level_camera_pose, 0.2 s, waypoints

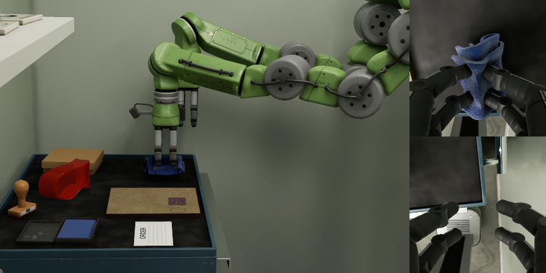R -39 402 1840, 1 100 0, 1 0 100, 41, tips 18 -28 146, 18 28 146, -18 28 147, -18 -28 146. L -89 463 1636, 0 100 0, -4 0 100, 8, tips 19 11 146, 18 -13 146, -18 -11 147, -18 14 146. Camera 518, 1 24 97, 100 -2 0
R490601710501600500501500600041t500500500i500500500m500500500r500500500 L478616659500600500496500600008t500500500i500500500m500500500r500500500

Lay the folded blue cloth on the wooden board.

R490600710501600500501500600041i500501500 L478613658500600500496500600000t500475486i500535479m500536477r500465480
